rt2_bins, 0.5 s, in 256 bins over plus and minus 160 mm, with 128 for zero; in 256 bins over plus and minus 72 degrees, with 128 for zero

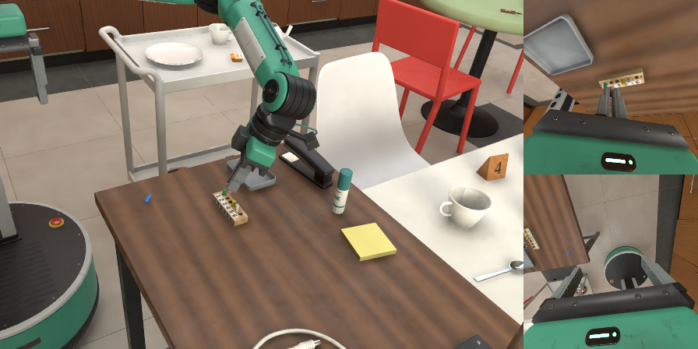R 569 104 1058, 0 0 -100, 0 -100 0, 110. L 611 464 833, -20 -35 -91, 86 -50 0, 5. Camera 1239 84 1386, -66 47 -58, 52 85 8

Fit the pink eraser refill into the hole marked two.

0 128 128 128 128 128 128 0 128 128 124 128 128 128 255
